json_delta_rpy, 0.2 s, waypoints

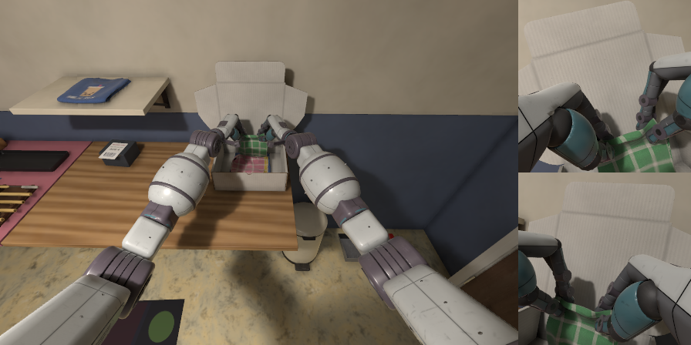R 996 -14 944, 48 48 -74, 83 3 55, 0, tips 21 45 154, 30 63 155, 6 63 154. L 997 72 946, 51 -36 -78, -83 2 -56, 0, tips 21 -44 154, 29 -64 155, 6 -64 154. Base. Head 0 43. Camera 165 0 1504, 73 0 -68, 0 -100 0

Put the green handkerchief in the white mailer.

{"right": {"position": {"x": -17.9, "y": 0.0, "z": -14.5}, "rotation": {"roll": 0.0, "pitch": 3.5, "yaw": 0.0}, "thumb": {"thumb_x": 2.2, "thumb_y": 18.6, "thumb_z": -5.9}, "index": {"index_x": -1.0, "index_y": -11.9, "index_z": -4.8}, "middle": {"middle_x": 0.3, "middle_y": -5.1, "middle_z": -2.5}}, "left": {"position": {"x": -16.9, "y": 0.0, "z": -13.6}, "rotation": {"roll": 0.0, "pitch": 3.5, "yaw": 0.0}, "thumb": {"thumb_x": 1.5, "thumb_y": -17.6, "thumb_z": -5.3}, "index": {"index_x": -0.3, "index_y": 12.5, "index_z": -4.6}, "middle": {"middle_x": 0.6, "middle_y": 4.2, "middle_z": -1.9}}, "base": {"forward": 0.0, "left": -0.1, "turn_left": 0.0}, "head": {"pan": -0.1, "tilt": 0.0}}
